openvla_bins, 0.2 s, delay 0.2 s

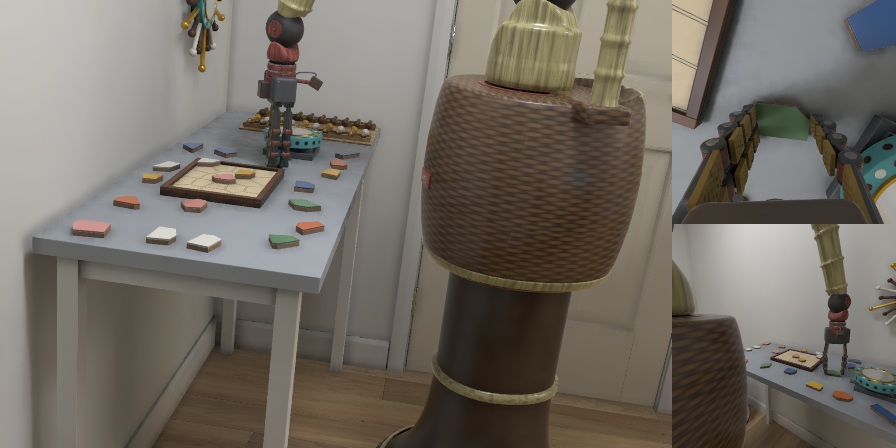R -137 -156 1857, -10 95 31, -31 -32 89, 55. Base. Camera 457, 10 -95 -30

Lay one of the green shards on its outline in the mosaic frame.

127 115 112 127 144 133 100 128 128 128
